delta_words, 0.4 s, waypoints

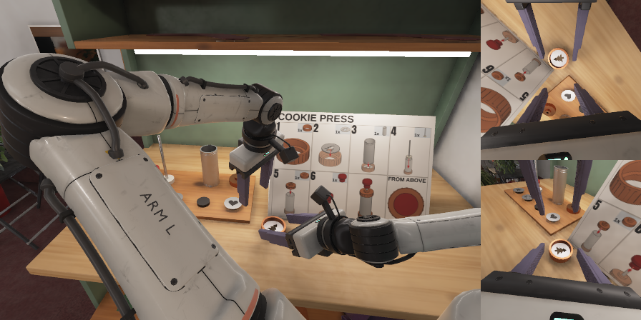R 93 460 439, -46 59 67, 82 0 57, 83. L 33 388 490, -2 97 24, -70 16 -70, 68. Base. Camera 492, 0 51 86, 100 1 0

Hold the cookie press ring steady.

R left 8 down 10 away 13 tipaway 0 close 40 L left 29 up 19 away 25 tipaway 5 ccw 42 tipright 10 open 12 B500500500
